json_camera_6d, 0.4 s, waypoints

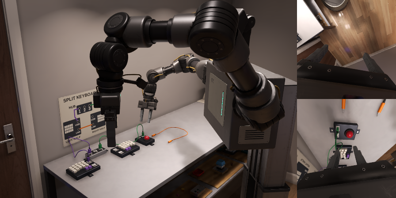R -22 135 1783, -15 99 -4, 91 12 -40, 42. L -98 92 770, 0 95 30, 7 30 -95, 110. Base. Camera 816, 0 -95 -30
{"right": {"position": [-0.022, 0.135, 1.783], "rotation": [0.387, 0.099, 0.917, 0.909, 0.125, -0.398], "gripper": 0.042}, "left": {"position": [-0.098, 0.092, 0.770], "rotation": [0.997, -0.027, 0.070, 0.075, 0.304, -0.950], "gripper": 0.110}, "base": [0.000, 0.000, 0.000]}

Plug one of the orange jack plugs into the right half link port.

{"right": {"position": [0.042, 0.197, 1.888], "rotation": [0.518, 0.440, 0.734, 0.739, 0.202, -0.643], "gripper": 0.042}, "left": {"position": [-0.099, 0.092, 0.769], "rotation": [0.997, -0.027, 0.070, 0.075, 0.303, -0.950], "gripper": 0.110}, "base": [0.000, 0.000, 0.000]}
